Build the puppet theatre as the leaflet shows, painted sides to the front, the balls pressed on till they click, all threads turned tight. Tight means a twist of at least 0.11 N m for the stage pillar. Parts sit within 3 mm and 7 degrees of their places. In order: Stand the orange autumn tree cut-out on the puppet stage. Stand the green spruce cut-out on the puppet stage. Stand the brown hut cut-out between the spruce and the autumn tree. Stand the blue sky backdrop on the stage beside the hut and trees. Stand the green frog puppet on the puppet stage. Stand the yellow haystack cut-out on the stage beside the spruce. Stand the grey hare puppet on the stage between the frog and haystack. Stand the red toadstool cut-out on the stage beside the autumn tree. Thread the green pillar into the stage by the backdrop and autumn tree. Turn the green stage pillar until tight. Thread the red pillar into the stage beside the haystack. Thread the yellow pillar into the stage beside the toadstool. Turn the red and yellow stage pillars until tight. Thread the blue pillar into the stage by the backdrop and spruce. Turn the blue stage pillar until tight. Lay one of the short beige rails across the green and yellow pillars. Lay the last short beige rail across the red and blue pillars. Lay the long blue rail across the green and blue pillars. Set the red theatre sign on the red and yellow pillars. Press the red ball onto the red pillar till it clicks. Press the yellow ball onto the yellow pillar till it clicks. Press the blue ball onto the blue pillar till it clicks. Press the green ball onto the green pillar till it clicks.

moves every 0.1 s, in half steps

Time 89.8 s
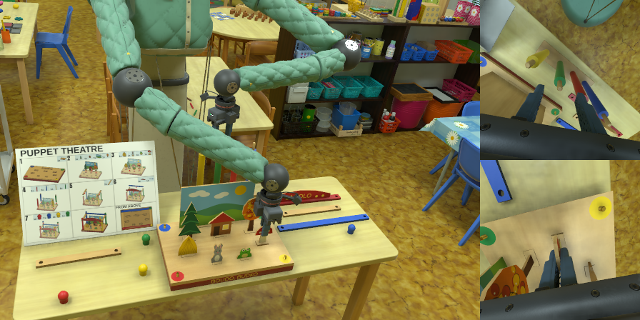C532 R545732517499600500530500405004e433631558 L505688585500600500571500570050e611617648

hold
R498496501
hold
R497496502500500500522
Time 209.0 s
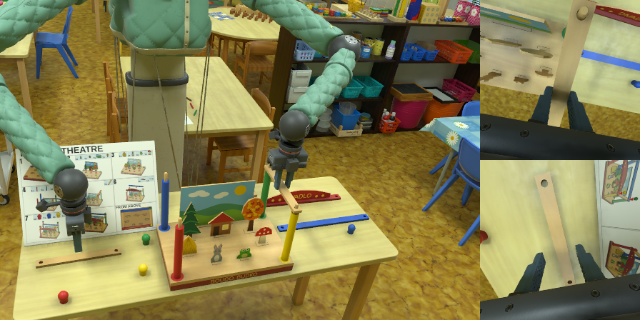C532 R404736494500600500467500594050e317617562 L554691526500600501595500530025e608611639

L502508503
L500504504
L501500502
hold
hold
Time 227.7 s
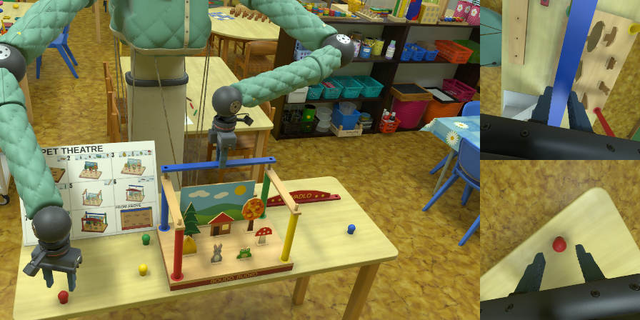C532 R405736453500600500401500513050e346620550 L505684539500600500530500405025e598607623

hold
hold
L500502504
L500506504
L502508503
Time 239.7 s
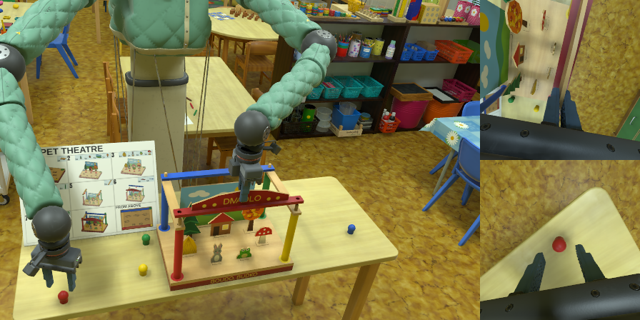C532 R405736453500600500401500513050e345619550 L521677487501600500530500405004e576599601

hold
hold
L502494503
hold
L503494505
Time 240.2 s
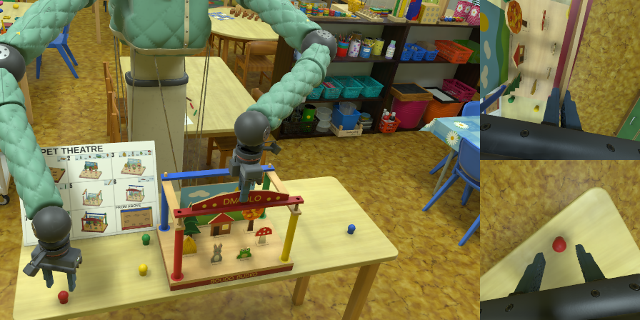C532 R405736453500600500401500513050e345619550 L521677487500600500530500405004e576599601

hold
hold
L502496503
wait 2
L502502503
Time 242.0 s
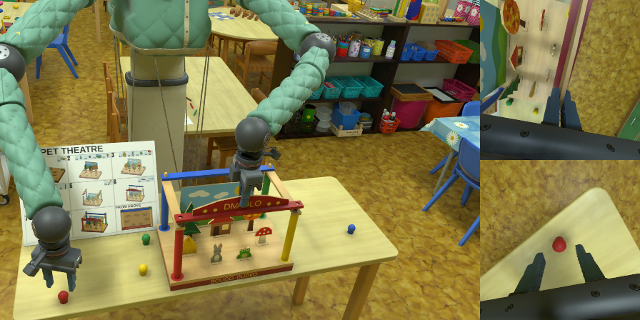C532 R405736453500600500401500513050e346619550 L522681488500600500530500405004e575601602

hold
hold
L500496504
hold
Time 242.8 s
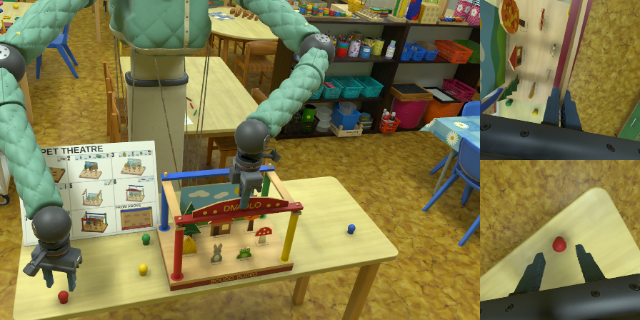C532 R405736453500600500401500513050e346619550 L522683488500600500530500405004e575603602

L499512503
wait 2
L502498503
hold
L502498503500500500521
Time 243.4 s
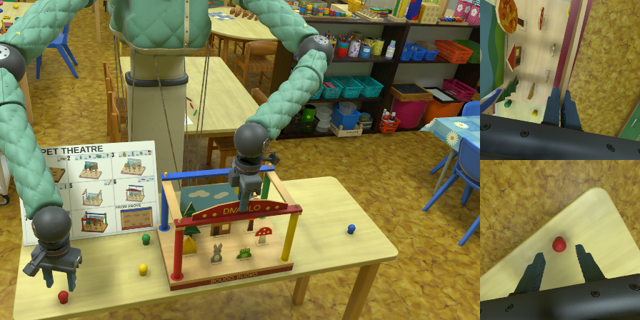C532 R405736453500600500401500513050e346619550 L521685488501600500530500405004e574604602

hold
hold
hold
hold
hold
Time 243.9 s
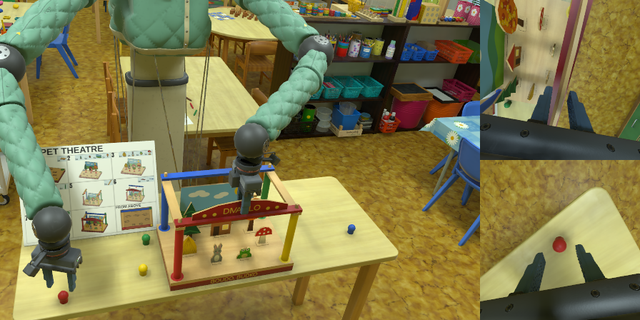C532 R405736453500600500401500513050e346619550 L522685488501600500530500405025e574604602

R500498504 L500494504
R502512503 L503478505
R502528503 L509460508500498500500
R502536503502500499500 L528446516500496500500e509478499
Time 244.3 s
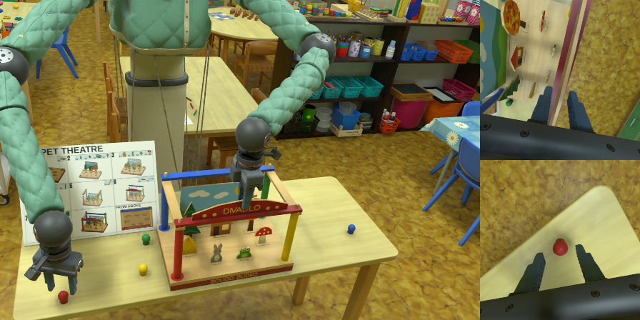C532 R405741453500600500401500513050e348621550 L523680488501600500531500405025e576602602

R499536503 L550448531500494500525e529476513
R502528503 L574460545500492500500e546482531
R503516505498500501460 L590480556500490500500
R500504504498500501460 L597500559500488500500
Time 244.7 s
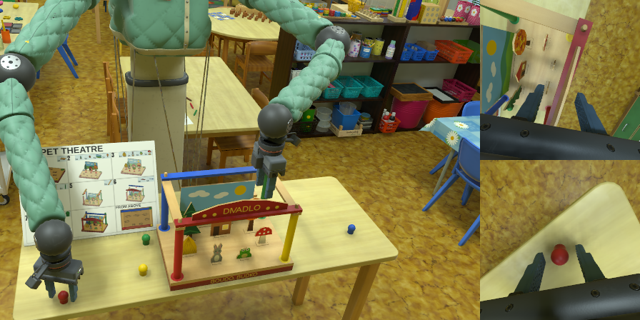C532 R405746453500600501401500513050e352626550 L536674495501600500535500406050e588597611

R502498503500500500460 L598512561500488500500
R499496503500500500460 L594522559501490502500e540514546
R501496502500500500473 L596526558501490502500
L592530555500490500500
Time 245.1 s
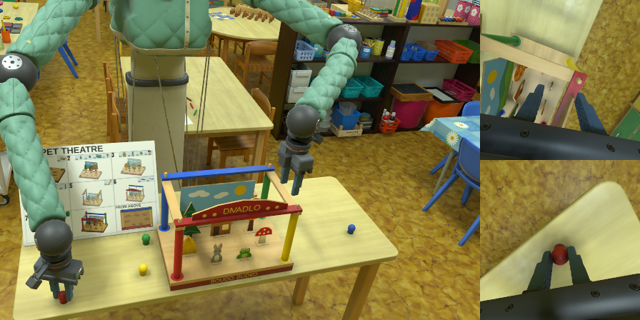C532 R405747454500600501401500513025e352626551 L555678507500600500542500409050e601598624

L596536558500488500500
L593538557500488500500e528518544
L593538557500488500500e525514543
L590540556500490500500e521516541
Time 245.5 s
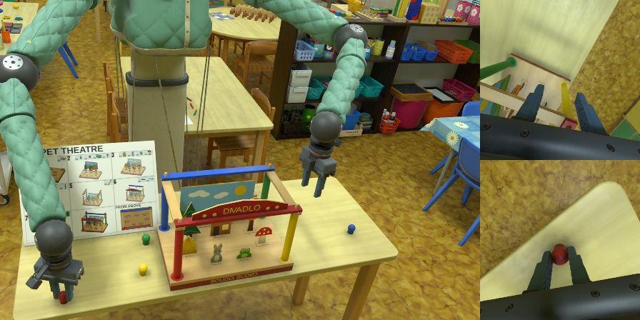C532 R406747453500600501401500513025e353626550 L577687519500600500551500414050e611600637

R499496503 L593542557500490500500e520520542
L592544555500490500500e516524539
L588544553500490500500e512522532
L587550554500490500500e509522532
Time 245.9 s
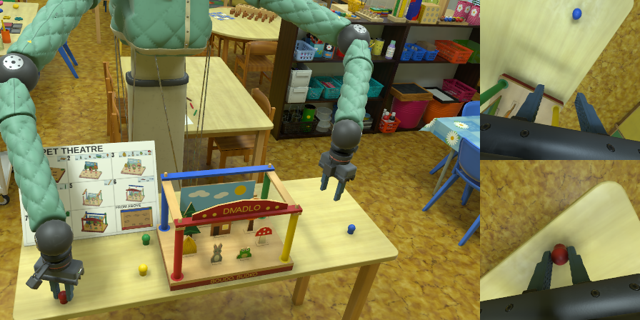C532 R406747454500600501401500513025e353626551 L596697530500600500557500418050e617603649

L586550552500490500500e506522527
L586556552500490500500e502526524
L580558551499490498500e499528519
L579564549499490498500e495532512
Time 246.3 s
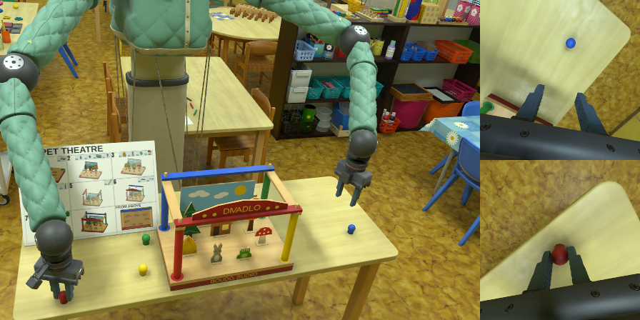C532 R406747454500600501401500513025e353626551 L614709540500600500563500422050e620606658

L574568547500490500500e490536503
L565574541500492500500e484540493
L557578534500494500500
L540578525499496498500
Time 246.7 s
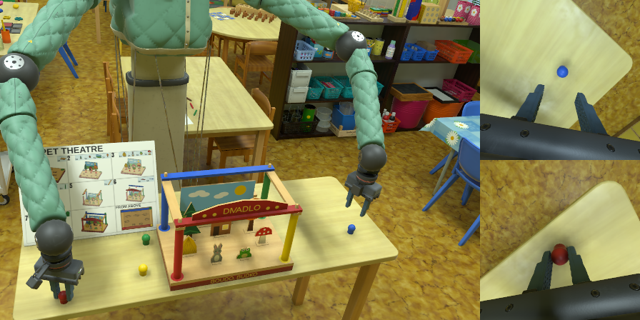C532 R406747454500600501401500513025e353626551 L627726547500600500567500425050e620612662

L522566515499496498500
L508552509
L500532504
L499514503
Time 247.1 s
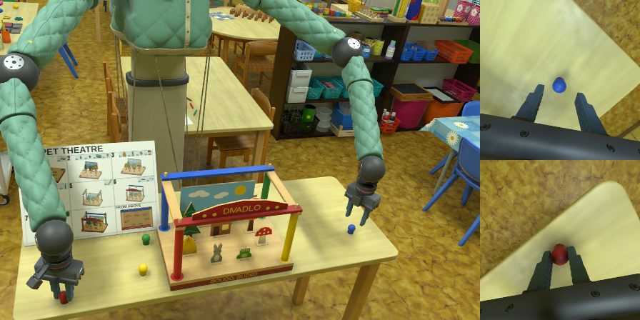C532 R406747454500600501401500513025e353626551 L630736549500600500568500426050e617618661

hold
hold
hold
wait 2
L495494499
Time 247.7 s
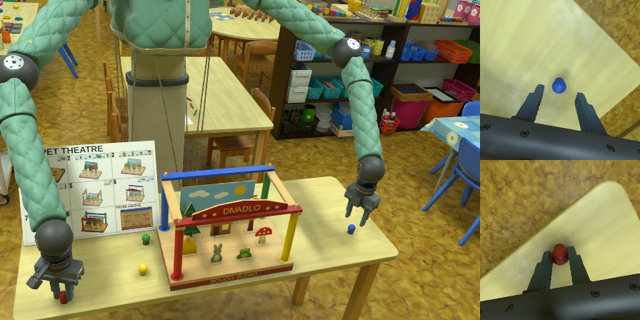C532 R406747454500600501401500513025e353626551 L630737549500600500568500426050e617619660

hold
hold
hold
R498478501
R501458502
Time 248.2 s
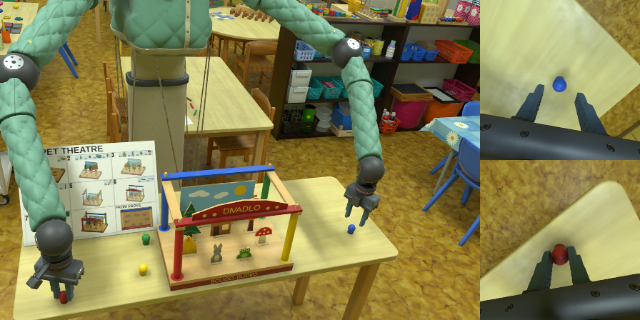C532 R406746454500600501401500513025e352626550 L629736548500600500568500426050e617619660

R510430506499502498500
R523414512500504500500
R539404515500508500500
R554406517500510500500
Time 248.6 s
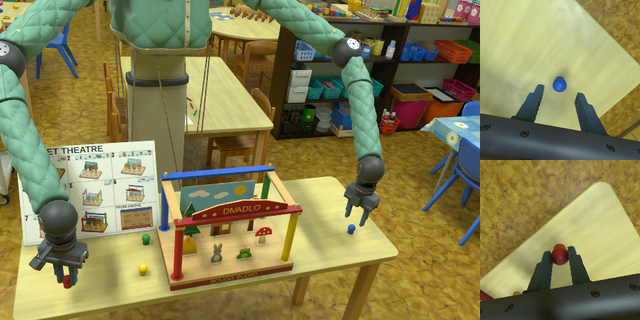C532 R409732455500600500401500515025e344617549 L629736549500600500568500426050e617619660

R565410520500510500500
R570412522502512499500
R575418526502514499500
R578420527502514499500
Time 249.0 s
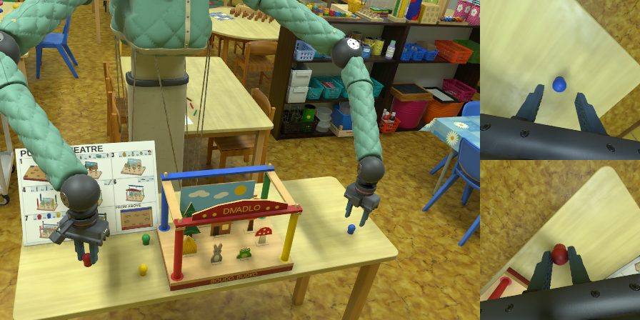C532 R425712459501600500403501525025e344609547 L629736548500600500568500426050e616619660

R578426527500512500500e549476476
R581424525500514500500
R582428526500514500500
R585428527502514499500
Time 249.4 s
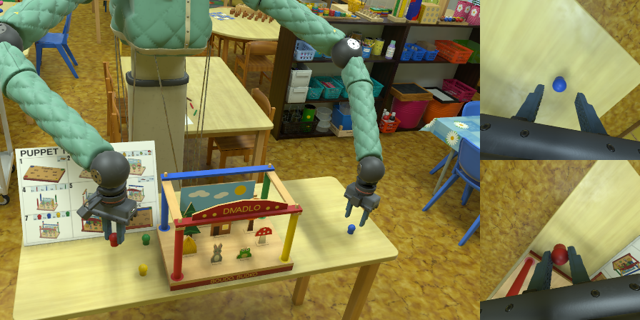C532 R442698464500600500406500534025e349603543 L629736549500600500568500426050e617619660

R586430529502514499500
R583432528500514500500
R583436528500514500500
R585436527500514500500
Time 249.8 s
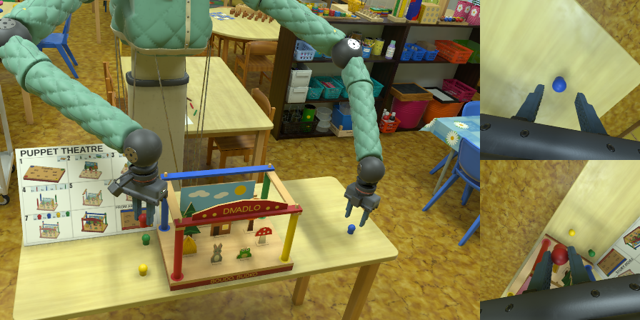C532 R460684469501600500410500543025e357598540 L629736549500600500568500426050e617619660

R583444528502514499500
R578456527502514499500
R563474521500512500500
R549492518500508500500
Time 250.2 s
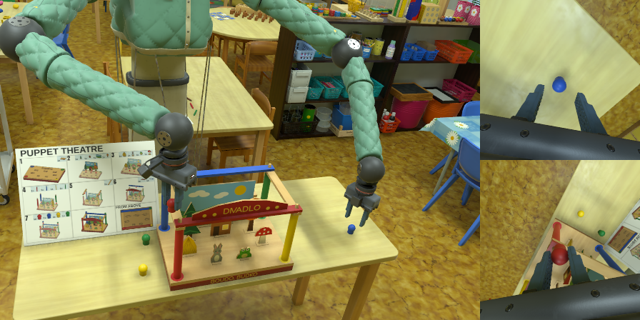C532 R477675474501600501415500552025e368596537 L629736549500600500568500426050e617619660

R527512510500506500500
R510524506
R499520503
R497508502
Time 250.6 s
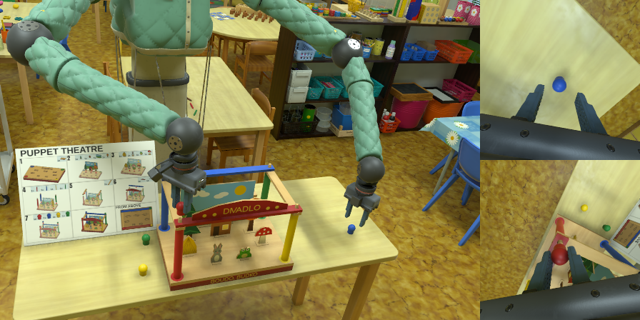C532 R481679475500600501416500554025e371598537 L629736548500600500568500426050e617619660

hold
hold
hold
hold
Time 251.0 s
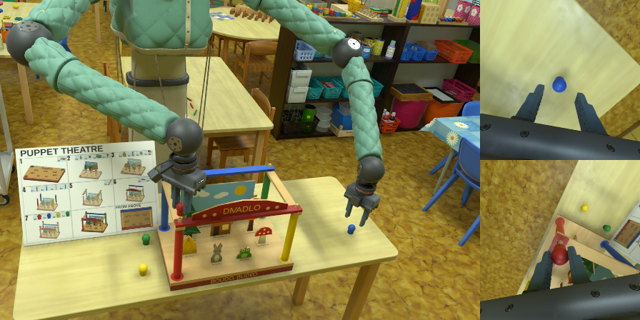C532 R481679475501600501416500554025e371598537 L629736549500600500568500426050e617619660

hold
R494496501
hold
hold
hold
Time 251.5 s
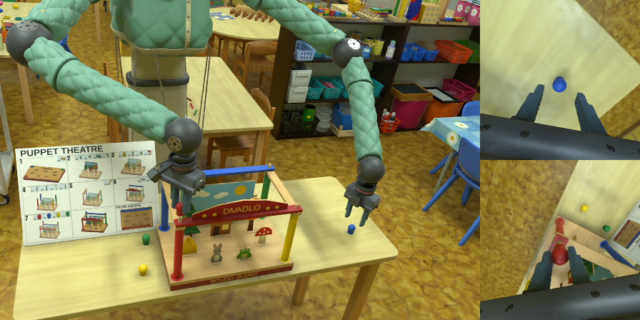C532 R480679475501600501416500554025e371598538 L629736549500600500568500426050e617619660

R498504501
R498512501
R497514502
R497512502
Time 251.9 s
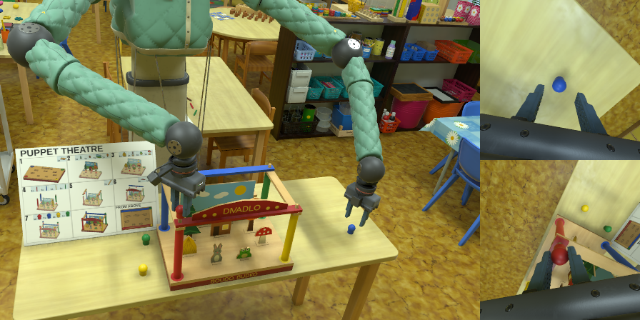C532 R480682475501600501416500554025e372599538 L629736549500600500568500426050e617619660

R497510502
R497512502
R497510502
R498510501
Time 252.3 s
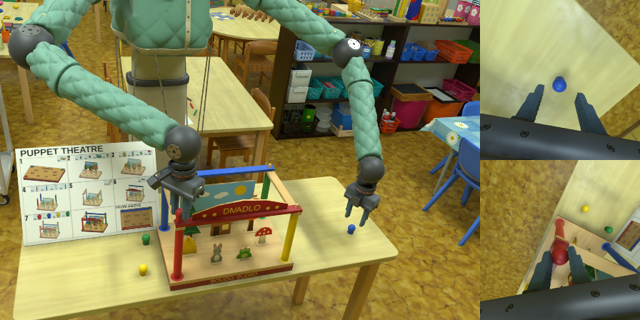C532 R480684475500600501416500554025e372601538 L629736549500600500568500426050e617619660

R498506501
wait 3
R497500502
R497506502
R498512501
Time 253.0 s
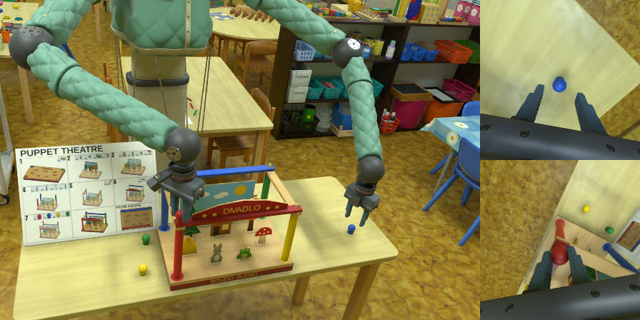C532 R480686475501600501416500554025e372601538 L629736549500600500568500426050e617619660

R497518502
R497522502
R497524502
hold
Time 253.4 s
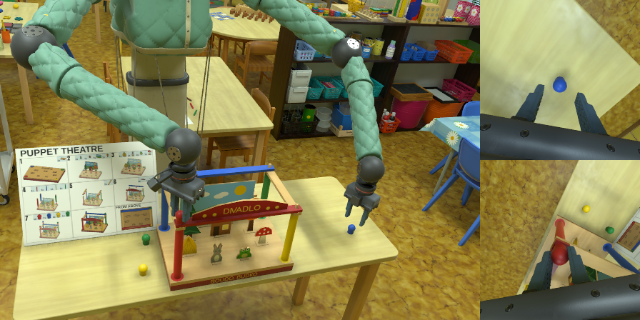C532 R480686475501600501416500554025e373602538 L629736549500600500568500426050e616619660

R497524502
hold
hold
R497512502
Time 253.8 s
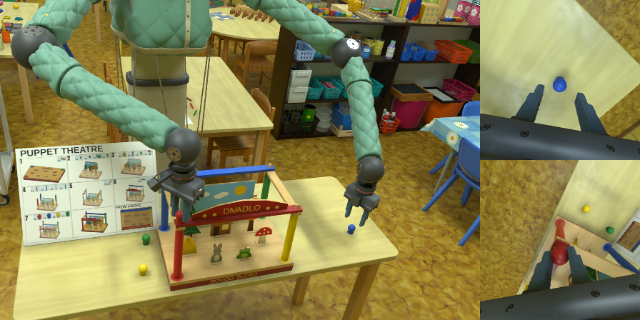C532 R480686475501600501416500554025e373602538 L629736549500600500568500426050e616619659

R497502502e518500499
R497496502
R497492502
hold
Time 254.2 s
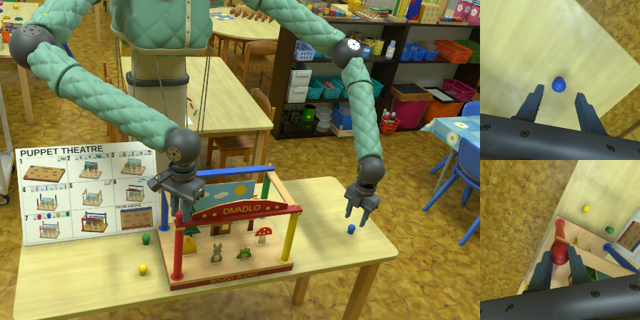C532 R480686475501600501416500554025e373601538 L629737548500600500568500426050e616619660

hold
hold
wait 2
R497492502500500500517
hold
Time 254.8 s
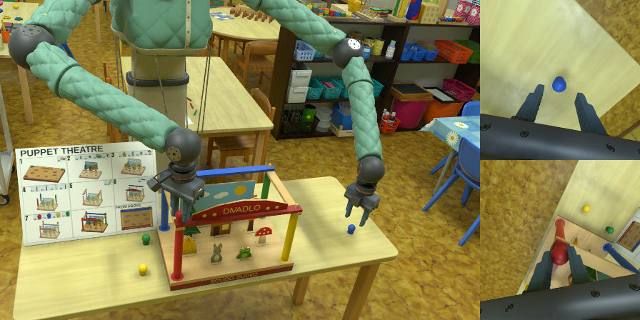C532 R480686475501600501416500554025e372600538 L629736548500600500568500426050e617619661

hold
hold
hold
hold
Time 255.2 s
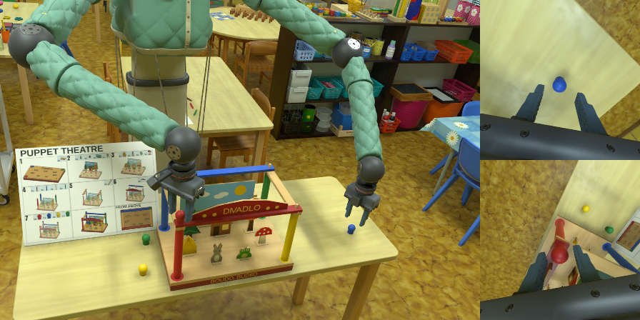C532 R480685475501600501416500554042e372600538 L629736549500600500568500426050e617619661

R498490501
R498470501
R495448503499502498500
R489434504499506498500
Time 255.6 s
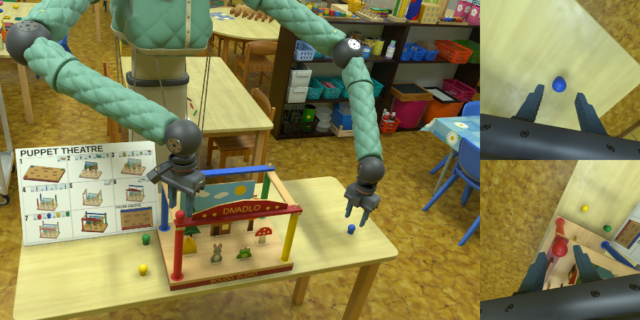C532 R480679475501600501416501555042e371598537 L629736548500600500568500426050e617619660

R476444507500518500508
R460470511500536500500
R444504519500552500500
R429530520500564500500
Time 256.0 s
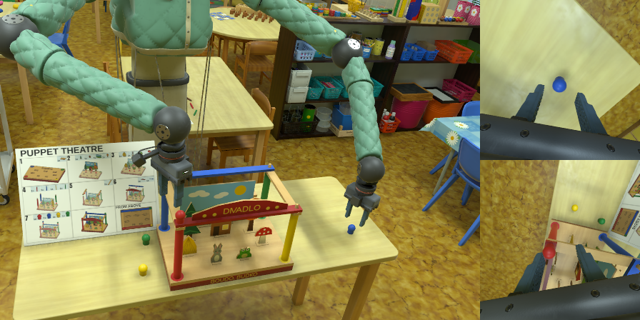C532 R472675478501600500435501576050e362595538 L629736549500600500568500426050e617619660

R427552521501564502500
R433572520501560502500
R446586518500552500500
R455600514500542500500
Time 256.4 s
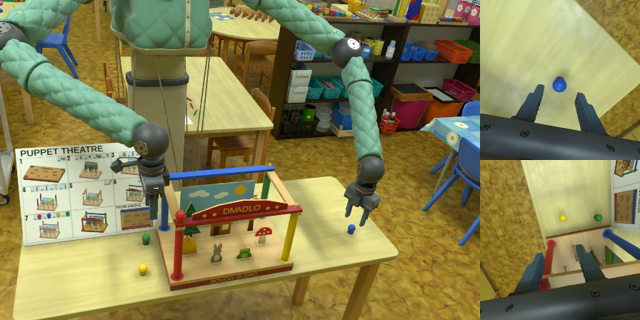C532 R459691481500600500471500596050e352602542 L629736549500600500568500426050e617619660

R468608512500530500500e514554513
R475612510500522500500e527554510
R482612506500516500500
R487614505500510500500
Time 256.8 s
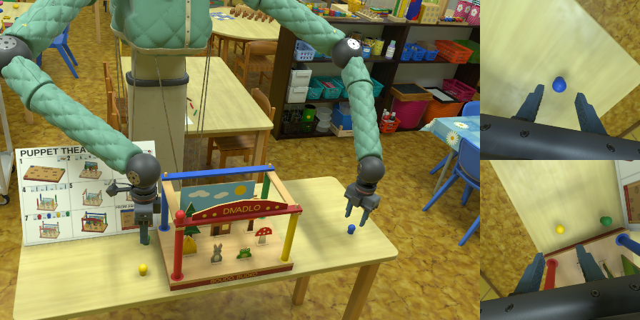C532 R455714483500600501486500599050e352612545 L629736549500600500568500426050e616619660

R490606503500506500500
R492590502
R497572502
R497556502
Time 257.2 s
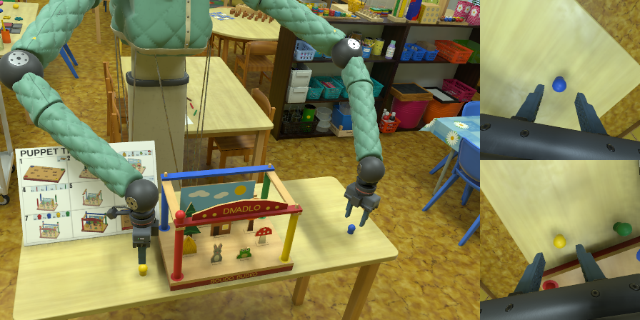C532 R454733483500600501487499599050e357623548 L629736548500600500568500426050e617619660

R498530501
R498514504
R498502501
hold
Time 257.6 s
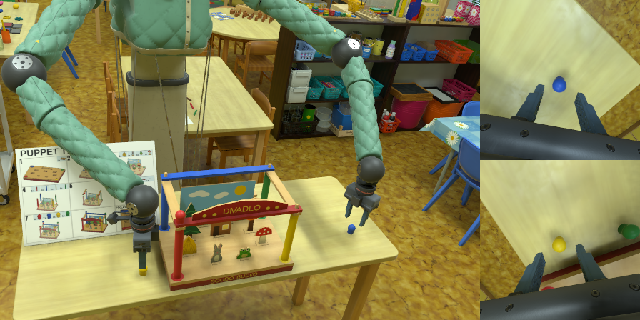C532 R454736483500600501487500599050e359625548 L629736549500600500568500426050e617619660

hold
hold
R497512499
R497528499497500499500
R497540502
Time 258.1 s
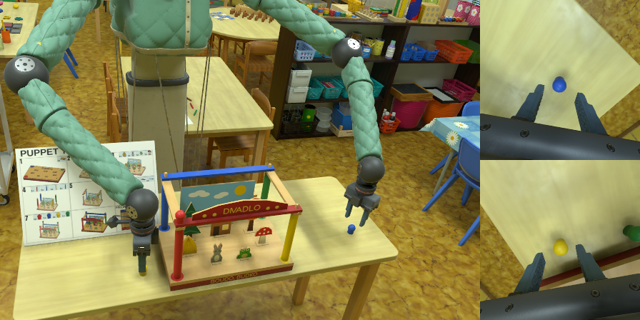C532 R454740483500600499487501599050e360627549 L629736549500600500568500426050e616619660

R499540503
R499532503
R498518501
R496506500
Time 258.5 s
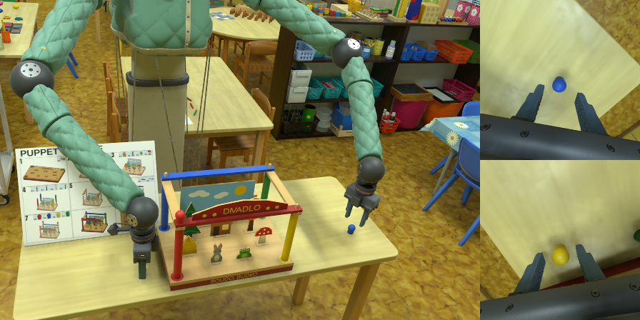C532 R454747483500600499487501599050e363630550 L629736549500600500568500426050e616619660

hold
R498496504500500500460
R498496501500500500460
R498498501500500500460
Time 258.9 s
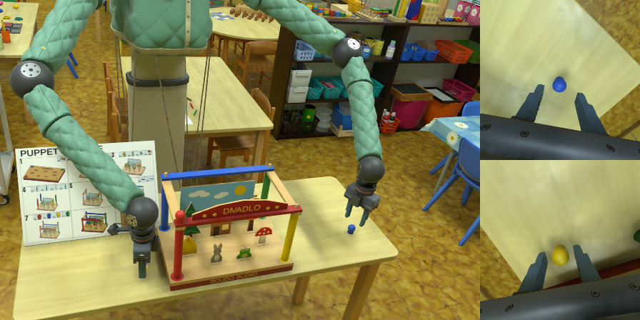C532 R454747483500600499487501599032e363630550 L629736549500600500568500426050e617619660

R498498501500500500460
R498498501500500500474
hold
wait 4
R498478504
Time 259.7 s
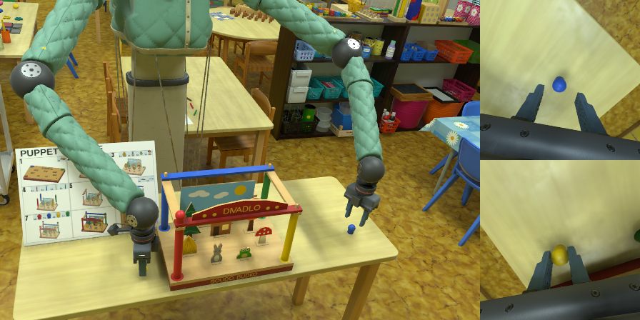C532 R454747483500600500487500599025e363630550 L629736549500600500568500426050e616619660

R498454504e504482491
R497420499e491464484
R497398499e486456483
R499384503e484454484
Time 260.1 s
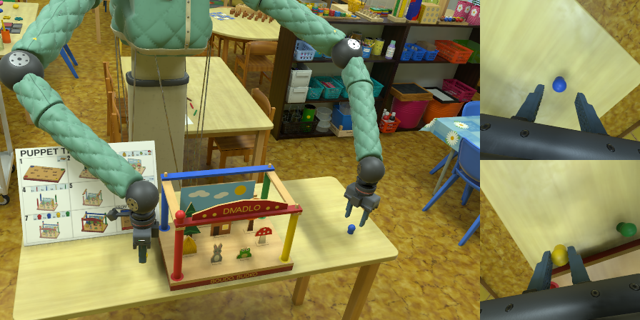C532 R454730483500600499487501599025e358623548 L629736549500600500568500426050e617619660

R502378503e487452485
R506382503e494454485
R511380503502498499500
R519384505502496499500
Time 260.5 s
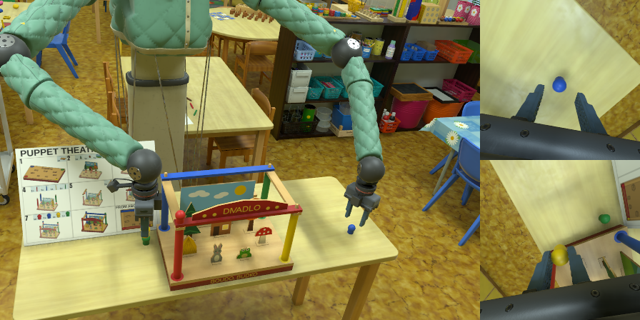C532 R456705483501600499486501599025e351611545 L629736549500600500568500426050e616619660

R526384506500496500500
R537388508500494500500
R545388511500492500500
R558396513500490500500e556464477
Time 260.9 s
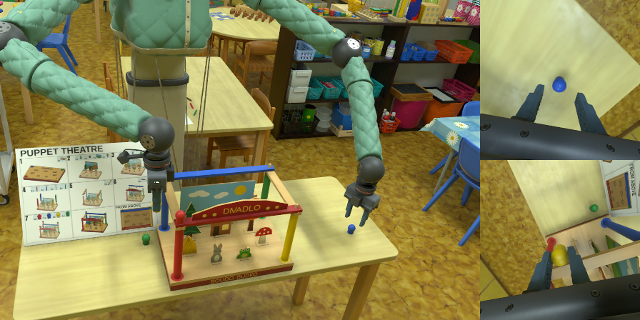C532 R465683485500600499482501598025e352602542 L629736549500600500568500426050e616619660

R571404514500490500500e569466476
R583418516500488500500e584472477
R593432518500486500500
R599448519500486500500
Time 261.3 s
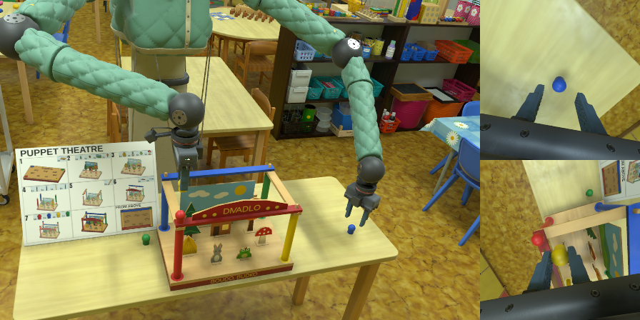C532 R483668487500600499473501596025e364595538 L629736549500600500568500426050e616619660

R607460521500484500500
R612476521500482500500
R613488523499482498500
R613498523499484498500
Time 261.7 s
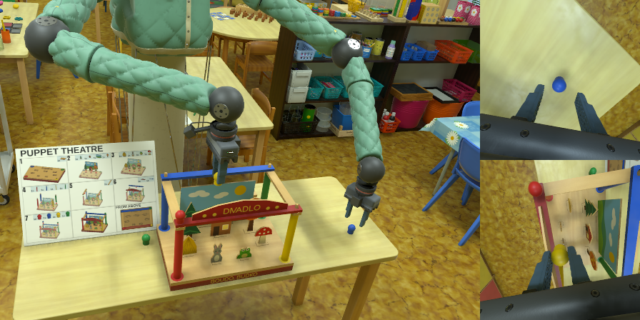C532 R506664491500600500461501592025e384594536 L629736548500600500568500426050e616619660

R613502523499484498500
R610506522500484500500
R613508523500482500500
R613510523497482499500
